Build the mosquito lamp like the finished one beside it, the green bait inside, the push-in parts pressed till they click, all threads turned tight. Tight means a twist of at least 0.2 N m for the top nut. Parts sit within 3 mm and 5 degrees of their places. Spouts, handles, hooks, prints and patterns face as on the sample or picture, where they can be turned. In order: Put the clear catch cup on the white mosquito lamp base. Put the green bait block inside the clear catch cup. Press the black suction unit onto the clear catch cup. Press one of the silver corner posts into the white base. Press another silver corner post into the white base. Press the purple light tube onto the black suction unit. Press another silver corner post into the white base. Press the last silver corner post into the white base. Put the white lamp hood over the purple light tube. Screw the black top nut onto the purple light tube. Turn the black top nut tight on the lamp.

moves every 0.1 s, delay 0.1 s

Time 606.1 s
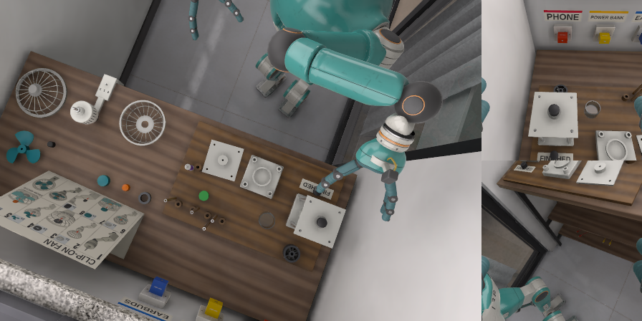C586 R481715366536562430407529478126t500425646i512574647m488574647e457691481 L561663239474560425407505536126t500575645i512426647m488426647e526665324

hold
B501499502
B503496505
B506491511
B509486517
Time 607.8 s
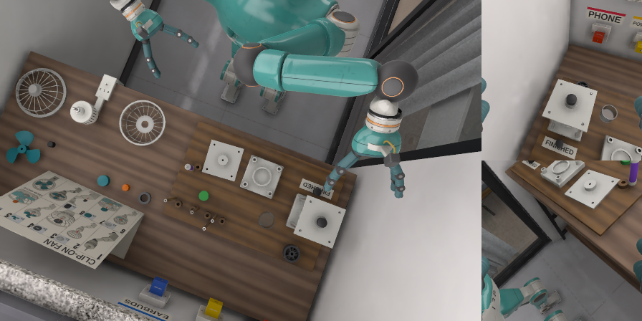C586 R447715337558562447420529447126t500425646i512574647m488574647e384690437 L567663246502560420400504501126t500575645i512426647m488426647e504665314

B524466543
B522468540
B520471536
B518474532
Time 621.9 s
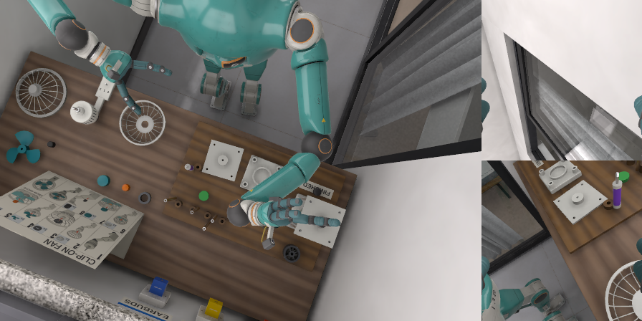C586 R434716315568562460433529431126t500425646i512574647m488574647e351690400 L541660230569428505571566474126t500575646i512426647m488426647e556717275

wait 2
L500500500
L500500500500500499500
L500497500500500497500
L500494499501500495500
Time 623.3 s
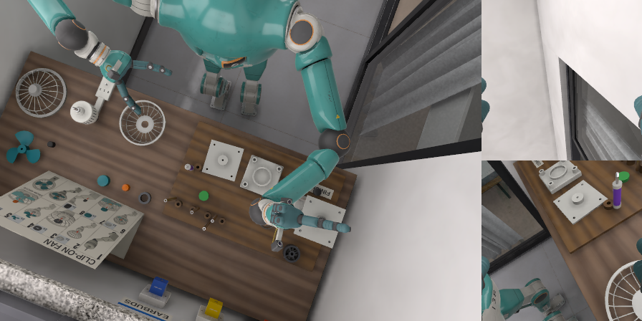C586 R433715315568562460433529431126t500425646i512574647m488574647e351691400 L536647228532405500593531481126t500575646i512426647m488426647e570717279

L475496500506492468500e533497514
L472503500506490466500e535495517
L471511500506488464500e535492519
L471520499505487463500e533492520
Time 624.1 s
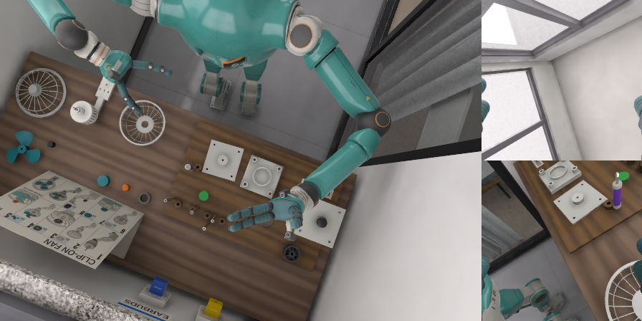C586 R433716315568562460433529431126t500425646i512574647m488574647e351691400 L511659226437427473573432511126t500575646i512426647m488426647e601710296

L497546493503484466500e522485522
L502547493502484468500e518485520
L508544493502484470500e516484520
L513539494501485472500e514484520
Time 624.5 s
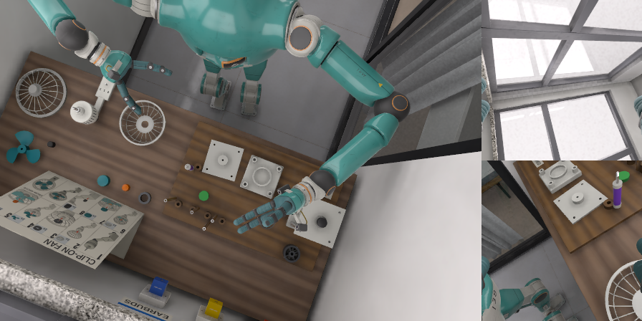C586 R434716315568562460433529431126t500425646i512574647m488574647e351691400 L509677223419461455534408519126t500575646i512426647m488426647e607706303

L515537495501487475500
L516530496501489479500
L515526497500490482500
L513519498500492486500
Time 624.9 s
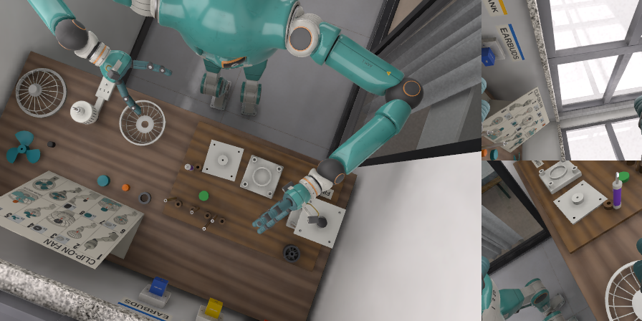C586 R433716315568562460433529431126t500425646i512574647m488574647e351690400 L516694221422495437490402520126t500575646i512426647m488426647e613699312

L511513499500494490500
L507507500500497494500
L503504500500499497500
hold
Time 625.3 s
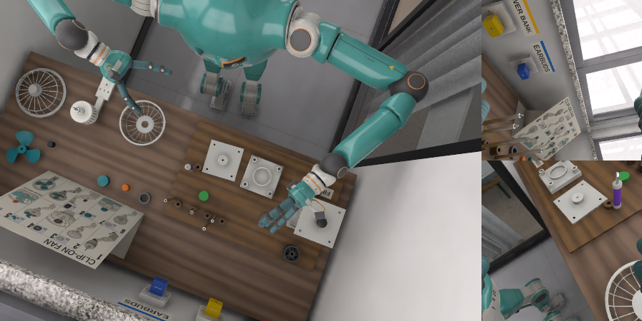C586 R434715315568562460433529431126t500425646i512574647m488574647e351690400 L520700220427505432477405519126t500575646i512426647m488426647e614698314

hold
L499503500501499497500t500498500i500502500m500502500
L499508500502497494500t500490500i500510500m500510500
L499513501504496490500t500488500i500512500m500512500
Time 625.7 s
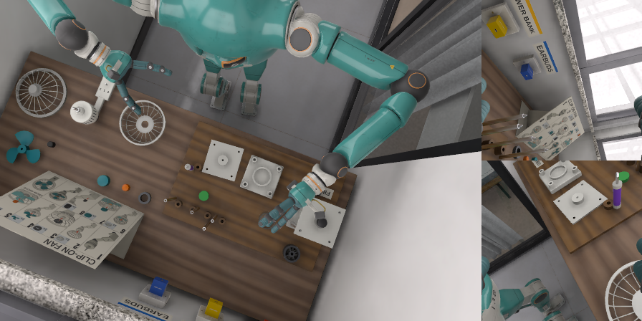C586 R434715315568562460433529431126t500425646i512574647m488574647e351690400 L520701220427507432474405518126t500575646i512426647m488426647e614697314

L499518501505494487500t500489500i500511500m500511500e497489498
L500518501505493485500t500492500i500511500m500511500e496492496
L499520501505493484500t500494500i500511500m500511500
L499521501506494484500t500495500i500511500m500511500
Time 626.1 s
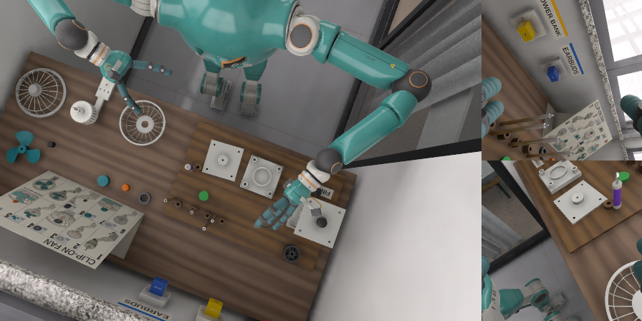C586 R433715315568562460433529431126t500425646i512574647m488574647e351690400 L520708220436523427457410509104t500561646i512440647m488440647e613693313

L498521501506494484500t500494500i500504500m500504500
L499520501505493484500t500493500i500504500m500504500
L498520501505493484500t500493500i500503500m500503500
L498521500506493484500i500508500m500508500
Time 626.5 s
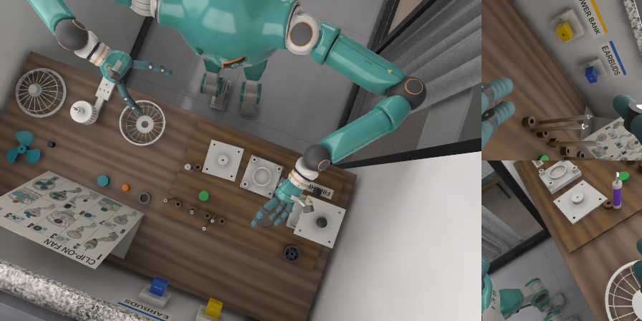C586 R434716315568562460433529431126t500425646i512574647m488574647e351690400 L520718221453545424434425496086t500553646i512450647m488450647e608695306

L498521500506493484500t500501500i500502500m500502500
L499521500505493483500t500499500
L499521501505493483500t500486499i500510499m500510499
L498522501506493484500t500498500i500499500m500499500e477503478
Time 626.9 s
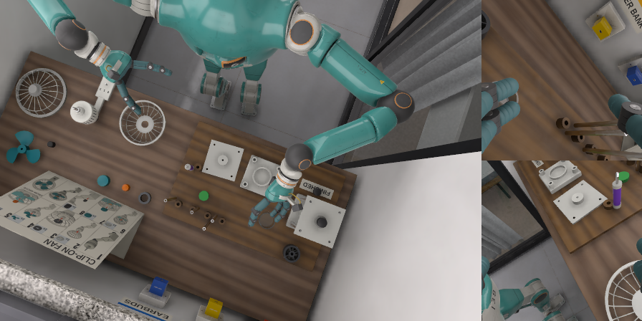C586 R434715315567562460433529431126t500425646i512574647m488574647e351690400 L520727221471560425421441484080t500551646i512454647m488454647e603697299

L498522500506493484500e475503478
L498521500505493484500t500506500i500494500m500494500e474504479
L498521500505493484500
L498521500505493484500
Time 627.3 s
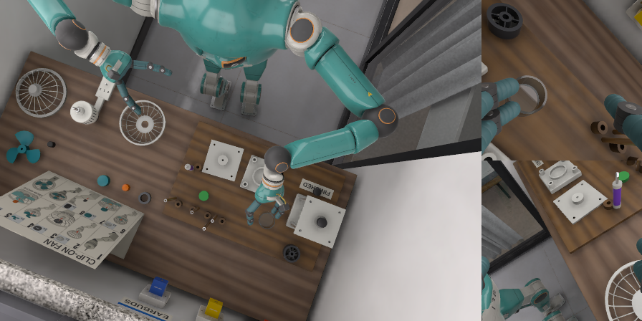C586 R433715315567562460433529431126t500425646i512574647m488574647e351690400 L519737222493570429411463472077t500548646i512454647m488454647e593699290

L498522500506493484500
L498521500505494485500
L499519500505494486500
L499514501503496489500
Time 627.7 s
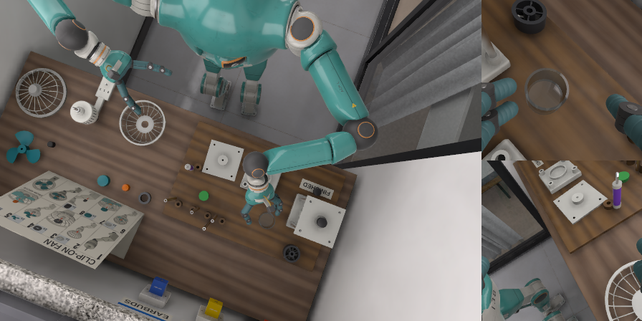C586 R433715315567562460433529431126t500425646i512574647m488574647e351690400 L519746222517575436409487461079t500549646i512452647m488452647e580702282

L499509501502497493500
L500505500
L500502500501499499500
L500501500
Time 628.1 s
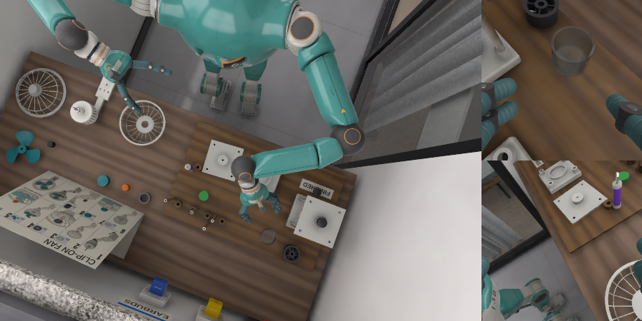C586 R433715315568562460433529431126t500425646i512574647m488574647e351690400 L519750222529575440410499456079t500549646i512452647m488452647e573704279

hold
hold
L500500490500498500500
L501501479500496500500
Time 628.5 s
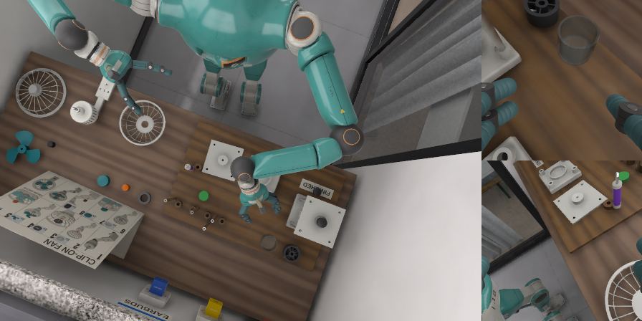C586 R434715315568562460433529431126t500425646i512574647m488574647e351690400 L519751222529575440410500456079t500549646i512452647m488452647e572704279

L501501468499494499500
L501501462499492499500
L501500466499493500500
L501500476500495500500
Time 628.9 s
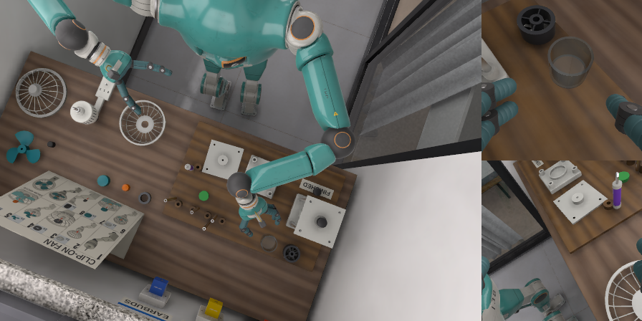C586 R433715315567562460433529432126t500425646i512574647m488574647e351690400 L520751208536574444415500447079t500549646i512452647m488452647e564705276

L500500488
hold
L500500500499500500500
hold
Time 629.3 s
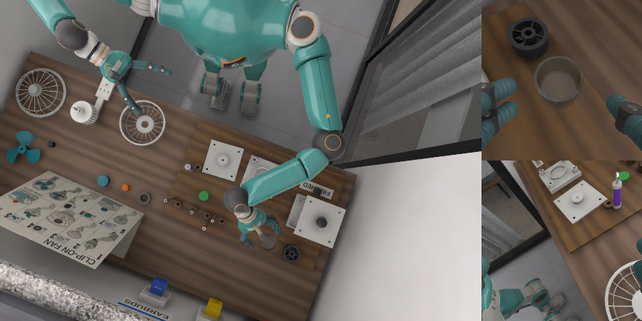C586 R433715315568562460433529431126t500425646i512574647m488574647e351690400 L520751204537575445417500444079t500549646i512452647m488452647e561705276

L501501500t500495500i500504500m500504500
L503506496i500505500m500505500
L506512492i500505500m500505500
L508517490t500497500i500505500m500505500
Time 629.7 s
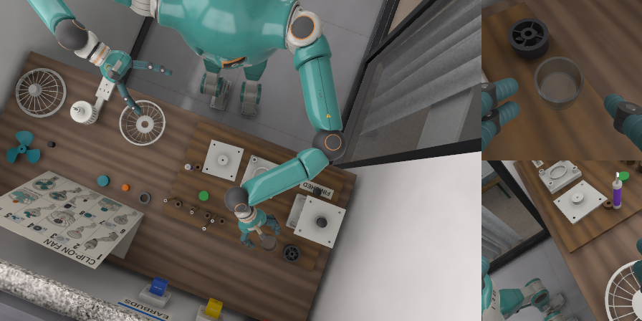C586 R433715315568562460433529431126t500425646i512574647m488574647e351690400 L521752203537574444417500444074t500546646i512455647m488455647e561706276

L509518489i500505500m500505500
L508516490t500497500i500505500m500505500
L507512492t500496500i500505500m500505500
L504506495t500496500i500505500m500505500
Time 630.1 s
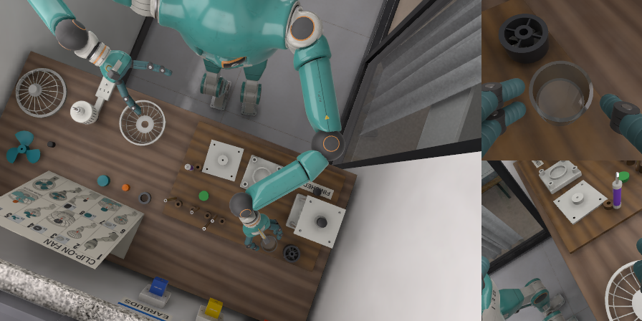C586 R434715315568562460433529431126t500425646i512574647m488574647e351690400 L524760198538574445417500444064t500542646i512461647m488461647e562710276

L501502498t500495500i500505500m500505500
Lt500495500i500505500m500505500
Lt500495500i500505500m500505500
Lt500495500i500505500m500505500
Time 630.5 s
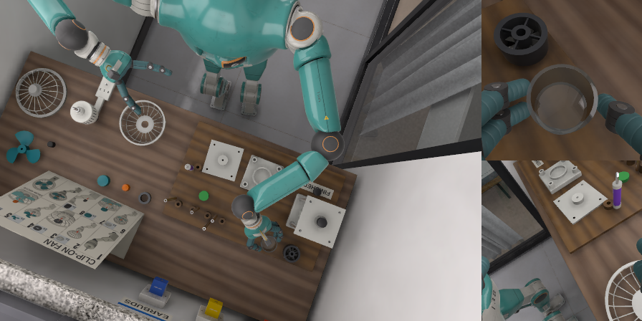C586 R433715315568562460433529431126t500425646i512574647m488574647e351690400 L525761198537574444417500444055t500538646i512466647m488466647e562710276

Lt500493498i500504499m500504499
Lt500479495i500515497m500515497
Lt500466488i500525493m500525493
Lt500463486i500529491m500529491
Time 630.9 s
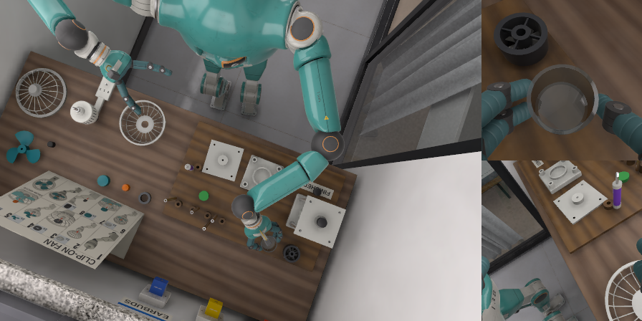C586 R433715315568562460433529431126t500425646i512574647m488574647e351690400 L525761198537574444417500444050t500535645i512468647m488468647e562710276

Lt500463485i500530490m500530490
L500499500
L500491502t500464486
L499483506
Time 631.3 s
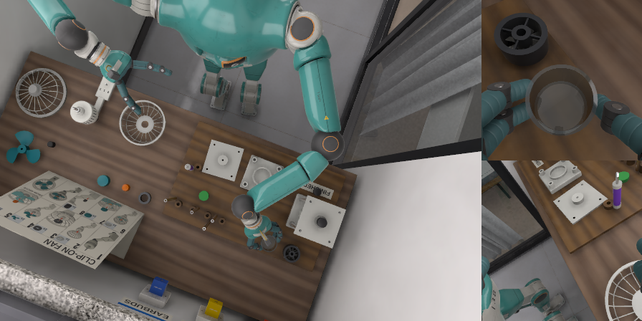C586 R433715315568562460433529431126t500425646i512574647m488574647e351690400 L525761198537574444417500444048t500533645i512468646m488468646e562710276

L497481521500499500500
L496484537500497500500
L496486546500497500500
L495488549500497500500
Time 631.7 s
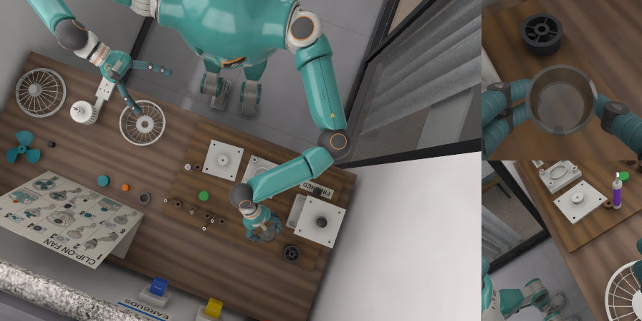C586 R433715315568562460433529431126t500425646i512574647m488574647e351690400 L524753209539574445418500442048t500533645i512468646m488468646e565707277

L495489551501496500500e509484503
L495490551501496500500e503475502
L495491552501496499500e499469502
L495494552501496499500e495468502
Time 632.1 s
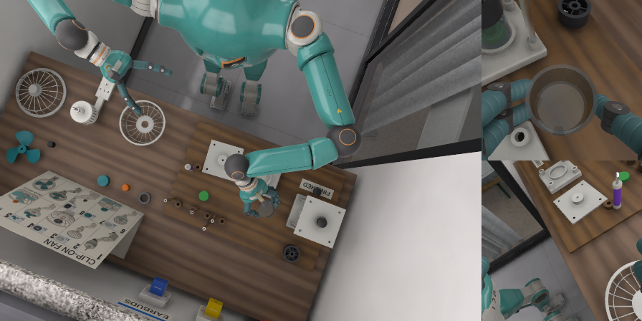C586 R434716315568562460433529431126t500425646i512574647m488574647e351691400 L521748230541574446421500439048t500533645i512468646m488468646e570700278

L495500549501497500500e492469502
Re500498501 L495506544501497500500e488474502
L497510532501497500500e487480501
L498510520e490488500
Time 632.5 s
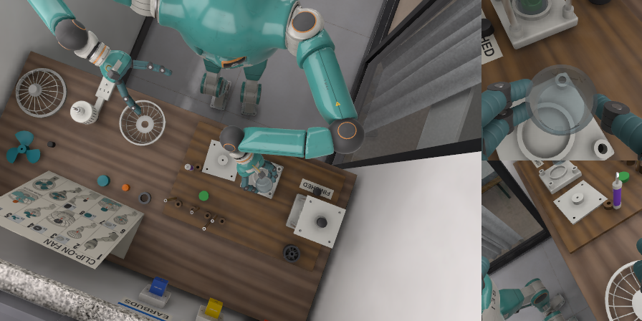C586 R434716315568562460433529431126t500425646i512574647m488574647e351690400 L519748250544573448423500436048t500533645i512468646m488468646e566688279

L499506510e493490501
L500502504501499500500e494492501
Le499498500
hold
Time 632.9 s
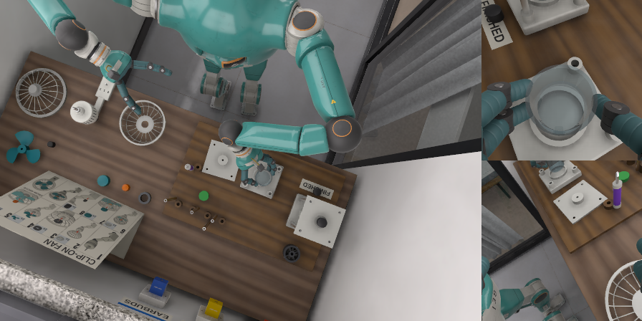C586 R434715315568562460433529431126t500425646i512574647m488574647e351691400 L519751254545574449425501434048t500533645i512468646m488468646e563683279

hold
hold
L499500500
L499502501501500501500
L499505502502500501500
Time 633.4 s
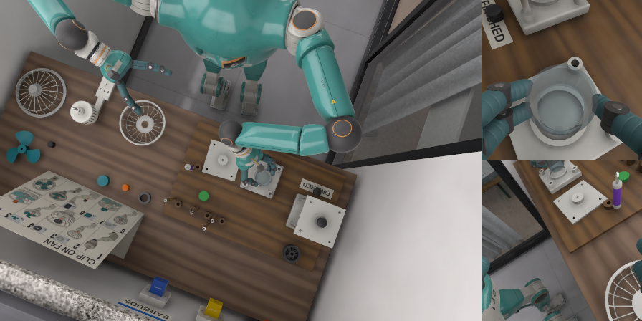C586 R434716315568562460433529431126t500425646i512574647m488574647e351690400 L519751254545574450425501434048t500533645i512468646m488468646e563683279

L499506502503500501500
L499506502503500501500
L500506502
L500507501
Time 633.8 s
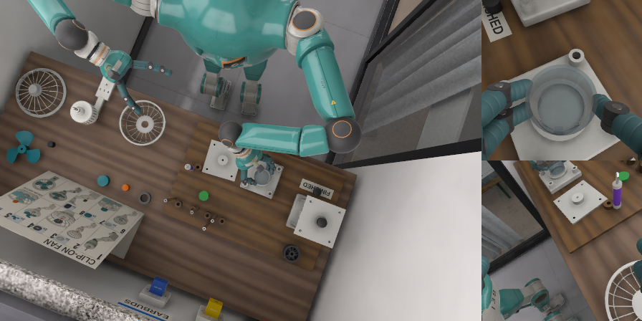C586 R433715315568562460433529431126t500425646i512574647m488574647e351690400 L518753255544577453425502434048t500533645i512468646m488468646e563685279

L500507500
L500507500
L500507501
L500510501
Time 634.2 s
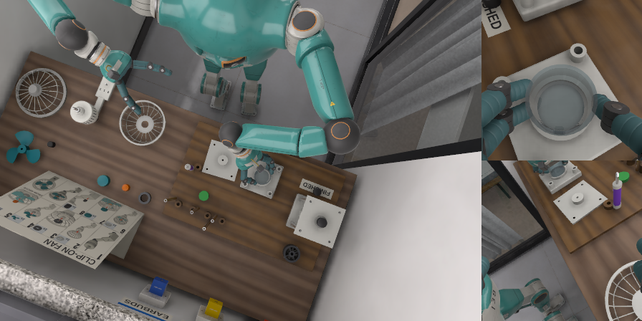C586 R434715315568562460433529431126t500425646i512574647m488574647e351690400 L518755255544576452425502434048t500533645i512468646m488468646e563686278

L500512501
L500513501
L499513501
L500514501
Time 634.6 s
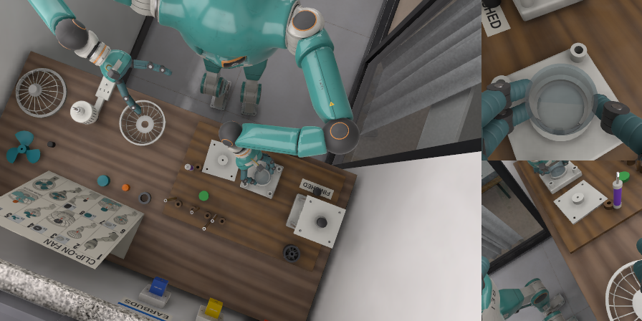C586 R434715316568562460433529431126t500425646i512574647m488574647e351690400 L518756255544576452425502434048t500533645i512468646m488468646e562686278

hold
hold
L500505501t500481495i500516497m500516497
L500498501t500499500i500501500m500500501
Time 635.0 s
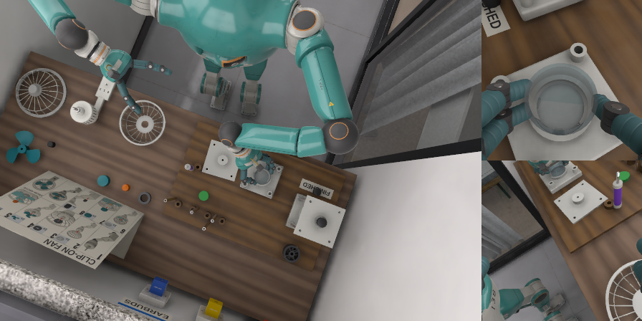C586 R434716316568562460433529431126t500425646i512574647m488574647e351690400 L518756255544576452425502434048t500533645i512467646m488468646e562686278

L500497501t500501500i500499500m500499500
L499496502t500502500i500498500m500498500
L495490505500499501500t500503500i500497500m500497500e493489502
L490483507500497501500t500507500i500492500m500492500e489479503
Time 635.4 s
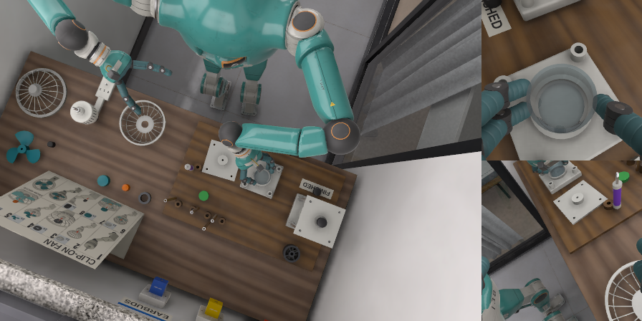C586 R434715315568562460433529431126t500425646i512574647m488574647e351690400 L518755255544577453425503434054t500536645i512465647m488466647e563686278

L484479505500492504500t500508500i500491500m500492500e485479503
L480479500500487507500i500494500e482478504
L481486495500484509500e483484503
L483493492500483509500e487495500
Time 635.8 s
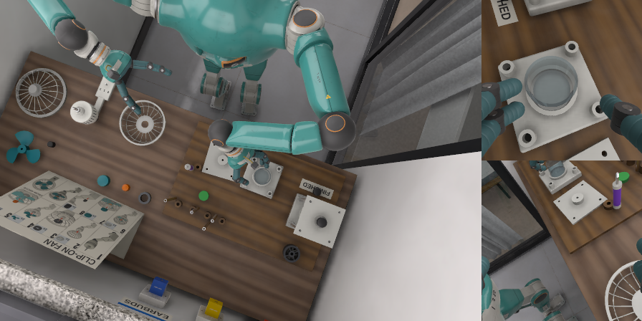C586 R433715315568562460433529431126t500425646i512574647m488574647e351690400 L511746257544580459435497424069t500544645i512457647m488458647e557677280

L484498491500483509500
L483501491500483509500
L482503491499483510500
L482504490499483510500
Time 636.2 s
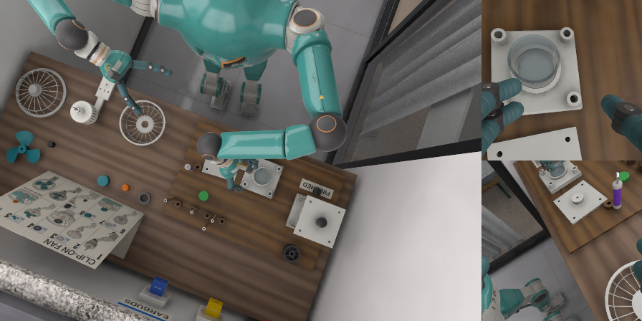C586 R434715315567562460433529431126t500425646i512574647m488574647e351690400 L503746253542586470457490410070t500544645i512457647m488458647e551677279

L483505490500483509500
L483505491500483509500
L483506491500483510500
L483506491500483510500
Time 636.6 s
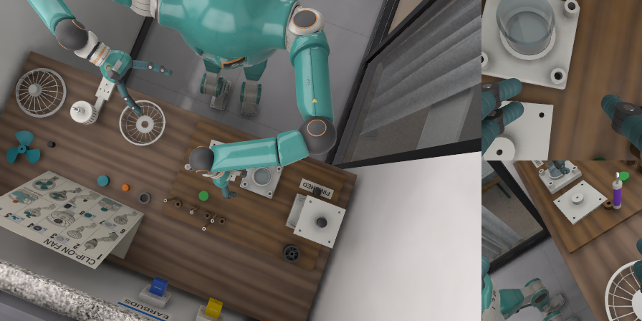C586 R433715315567562460433529431126t500425646i512574647m488574647e351690400 L496748250536591480483485403070t500544645i512457647m488458647e546680278

L483506490499483509500
L483506490499483509500
L483506491500483510500
L483506491500483510500
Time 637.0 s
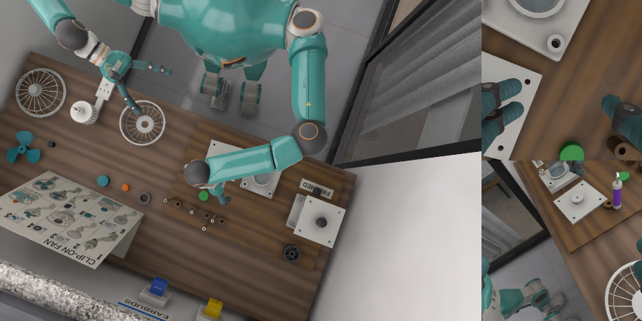C586 R433715315568562460433529431126t500425646i512574647m488574647e351690400 L487751245526596489515485402070t500544645i512457647m488458647e542685276

L483507491499483510500
L483507491499483509500
L483506491500483510500
L483506491500483510500
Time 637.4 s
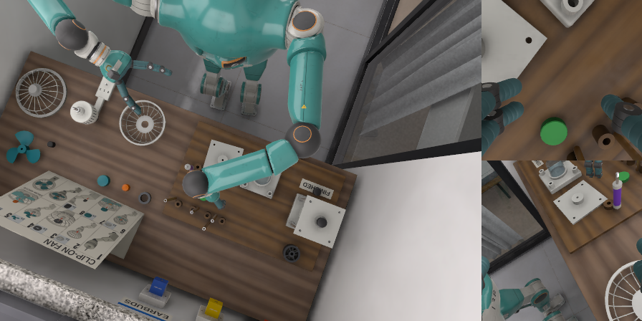C586 R433715315568562460433529431126t500425646i512574647m488574647e351690400 L480753241515599494541488410070t500544645i512457647m488458647e539689276

L483506491499483510500
L483506491499483509500
L484506492500484509500
L485506493500485509500
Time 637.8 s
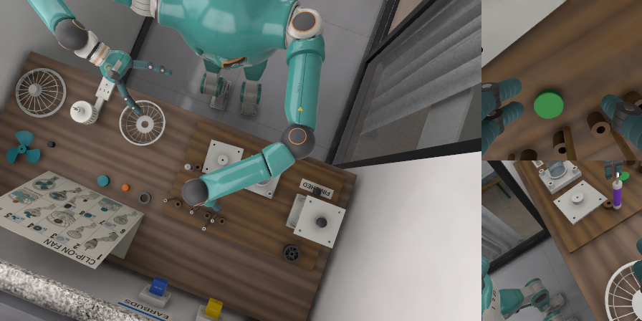C586 R434715315568562460433529431126t500425646i512574647m488574647e351690400 L473756238504600496561494421070t500544645i512457647m488458647e537692275

L489504494500489507500
L493503496500493504500
L496502498500496502500
L498501499
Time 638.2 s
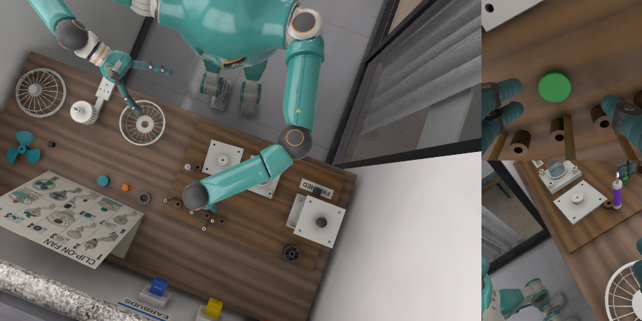C586 R433715315568562460433529431126t500425646i512574647m488574647e351690400 L468757236496600496573500432070t500544645i512457647m488458647e535694275

hold
hold
L498508501t500495501i500504500m500504500
L497515502t500494501i500505500m500505500
L497518502m500505500
